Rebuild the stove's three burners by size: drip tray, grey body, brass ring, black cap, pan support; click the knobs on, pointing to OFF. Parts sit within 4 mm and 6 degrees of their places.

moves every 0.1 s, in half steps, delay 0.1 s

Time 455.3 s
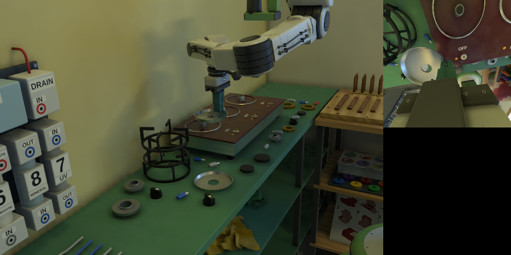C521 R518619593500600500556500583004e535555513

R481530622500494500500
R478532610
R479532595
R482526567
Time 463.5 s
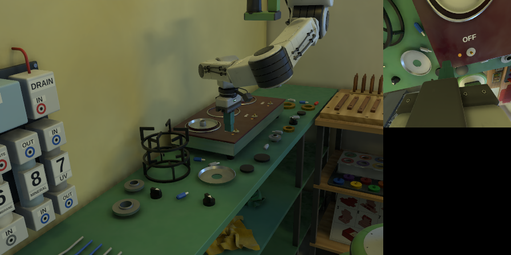C521 R527636582500600500561500580000e548560504

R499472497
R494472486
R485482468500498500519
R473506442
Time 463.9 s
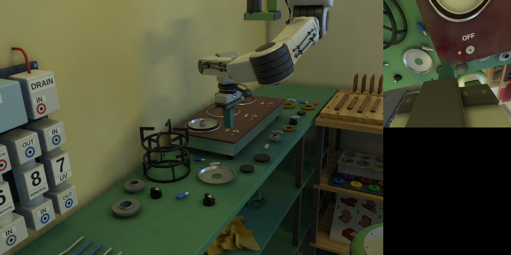C521 R526631581500600500561500580000e549557503

R462532420500496500500
R456550406500494500500
R453556402500492500500e553508480
R454560400500492500500e539512489
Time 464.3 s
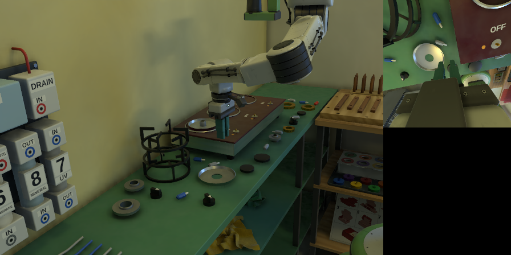C521 R520635568500600500558500581015e560556498

R453560402499492502500e530520495
R458556409499494502500e521520497
R464548421
R473534444
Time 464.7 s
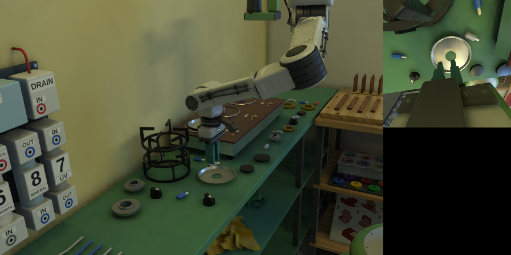C521 R509650545500600500553500585019e567560496

R483520467
R492508485
hold
R500498500500498500500
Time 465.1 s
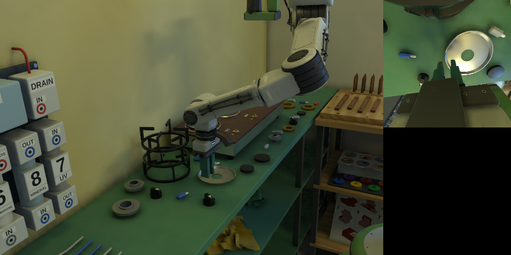C521 R504655536500600500553500585019e568562496

hold
hold
hold
hold
R502514501
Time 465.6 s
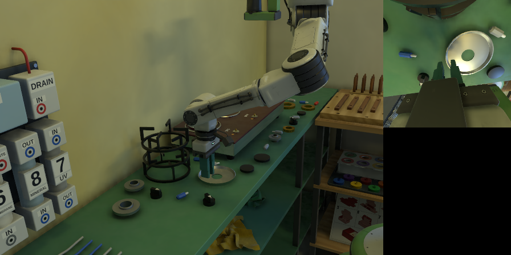C521 R504655536500600500553500585019e568562496

R502528501
R499534502
R499532502500500500481
R500522500
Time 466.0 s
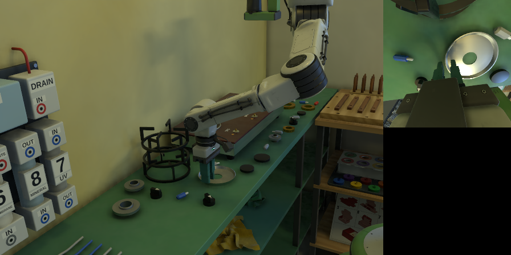C521 R504661536500600500553500585019e568566497

hold
hold
R501500498
hold
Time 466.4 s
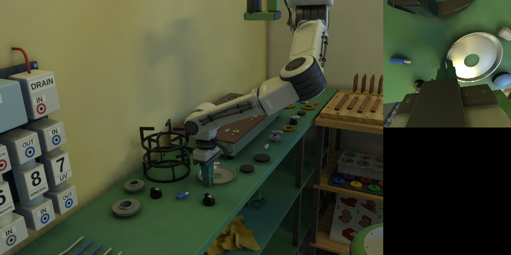C521 R504663536500600500553500585005e568567497

hold
R500500500
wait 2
R500486500
R501466503
R504436511e499454488
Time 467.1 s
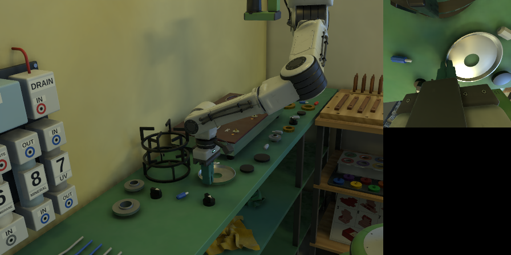C521 R504661536500600500553500585004e568567497

R508412524500500500500e500444487
R517402547e496446491
R525410571500496500500e488456496
R530436596500492500500e470476505
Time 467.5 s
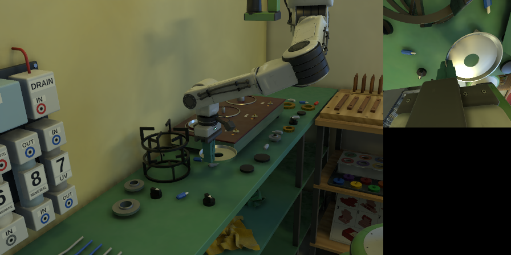C521 R506645541500600500553500585004e568557495

R537462613501488498500e452498516
R540478621501486498500e437516527
R540486621501484498500e426522534
R540490621501482498500
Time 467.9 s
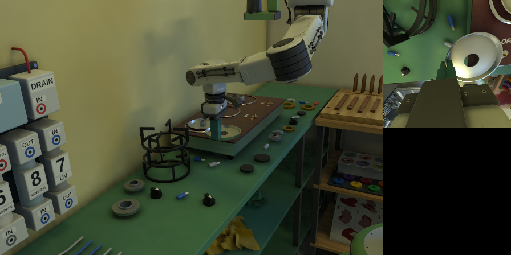C521 R514635564500600499545501589004e558555498

R541490619500482500500
R540488621502480501500
R538490620503480499500
R541490619501480498500e408544597
